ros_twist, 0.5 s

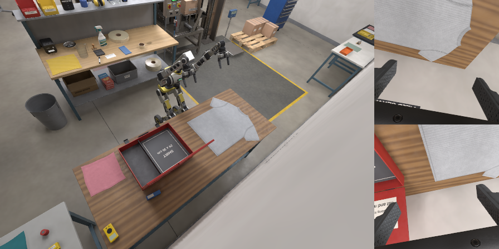R 460 -200 465, 58 1 -82, -1 100 1, 110. L 460 251 505, 57 0 -82, 0 100 0, 110. Base. Camera 1309 -1126 1512, -39 46 -80, 63 77 13

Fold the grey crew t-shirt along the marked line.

right_twist: {linear: {x: -0.016, y: -0.001, z: -0.070}, angular: {x: 0.01, y: 0.27, z: -0.09}}
right_gripper: {position: 0.110}
left_twist: {linear: {x: -0.028, y: -0.001, z: -0.095}, angular: {x: -0.01, y: 0.24, z: 0.08}}
left_gripper: {position: 0.110}
cmd_vel: {linear: {x: 0.000, y: 0.000}, angular: {z: 0.000}}
